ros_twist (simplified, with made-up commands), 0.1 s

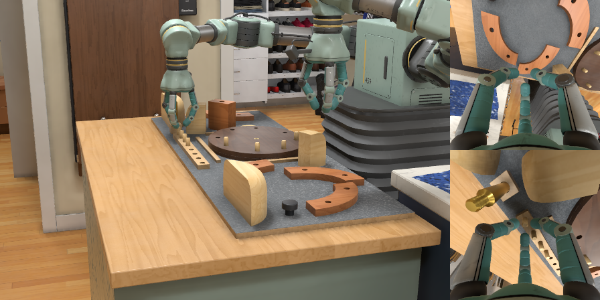R 639 -136 61, 0 0 -100, -50 87 0, 23, tips 0 -20 147, 17 10 146, -17 10 146. L 423 363 201, 0 -1 -100, 71 -71 0, 24, tips 0 20 147, 17 -10 147, -17 -9 147. Base. Camera 975 1565 479, -26 -93 -28, -96 27 0

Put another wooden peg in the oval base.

right_twist: {linear: {x: 0.002, y: 0.000, z: -0.036}, angular: {x: 0.00, y: 0.00, z: 0.00}}
right_gripper: {position: 0.024}
right_thumb: {thumb_x: 0.000, thumb_y: 0.000, thumb_z: 0.000}
right_index: {index_x: 0.000, index_y: 0.000, index_z: 0.000}
right_middle: {middle_x: 0.000, middle_y: 0.000, middle_z: 0.000}
left_twist: {linear: {x: 0.000, y: 0.000, z: 0.000}, angular: {x: 0.00, y: 0.00, z: 0.00}}
left_gripper: {position: 0.024}
left_thumb: {thumb_x: 0.000, thumb_y: 0.000, thumb_z: 0.000}
left_index: {index_x: 0.000, index_y: 0.000, index_z: 0.000}
left_middle: {middle_x: 0.000, middle_y: 0.000, middle_z: 0.000}
cmd_vel: {linear: {x: 0.000, y: 0.000}, angular: {z: 0.00}}
